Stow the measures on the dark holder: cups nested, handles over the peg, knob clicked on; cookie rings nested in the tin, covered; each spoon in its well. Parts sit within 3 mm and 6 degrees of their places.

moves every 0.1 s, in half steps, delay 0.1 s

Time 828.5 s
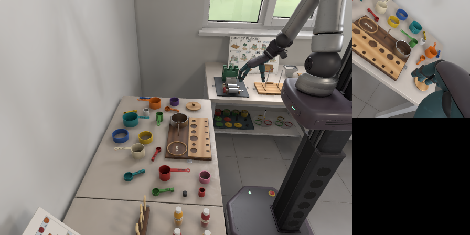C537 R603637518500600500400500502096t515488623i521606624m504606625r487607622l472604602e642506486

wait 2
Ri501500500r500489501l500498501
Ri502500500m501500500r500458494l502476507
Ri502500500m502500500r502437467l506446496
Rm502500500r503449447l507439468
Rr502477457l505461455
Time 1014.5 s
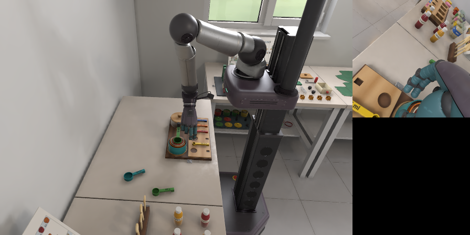C537 R524685460500600500502500400027t515526624i524568626m506568626r490540566l478539559e512555449

R436502360498490501500e549480440
R436508360498490501500
R437514362498490501500
R436520364499490503500
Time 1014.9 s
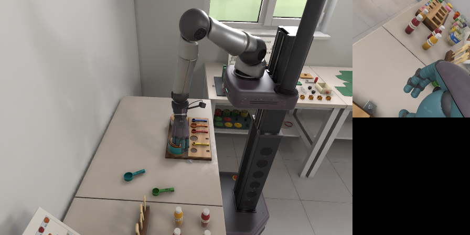C537 R515685441500600500507500400027t515526624i524568626m506568626r490540566l478539559e520551439

R437528364499488503500
R438536365499490503500e516548452
R441544371498490501500
R447554388500492500500
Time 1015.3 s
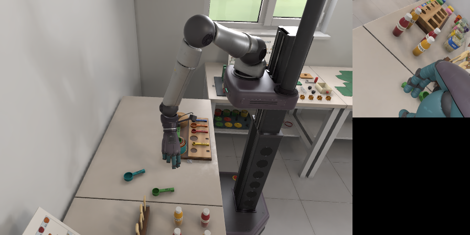C537 R504689417500600500514500401027t515526624i524568626m506568626r490540566l478539559e523555432

R457560408500492500500
R471558436
R482552460
R493534481
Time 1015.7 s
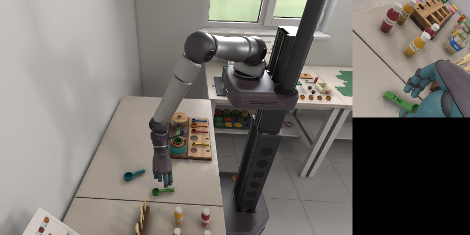C537 R496698402500600501518501402027t515526624i524568626m506568626r490540566l478539559e523566427

hold
hold
hold
hold
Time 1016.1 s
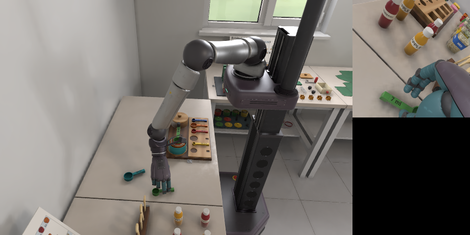C537 R495702399500600500518500402027t515526624i524568626m506568626r490540566l478539559e523570426

R501508502498500501500
R501516502t500504501i500495500m500495500
R501528502
R501532502t500504500
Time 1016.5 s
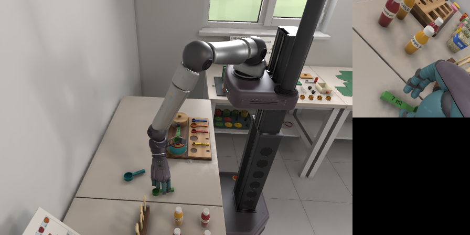C537 R495704399500600500518500402023t515528625i524565626m506565626r490540566l478539559e522571426

R501530502t500505499i500496499m500497499r500500499
R501520502t500501500i500499500m500500499r500500499
Rr499500500
Rt500499500i500501500m500501500r500500501
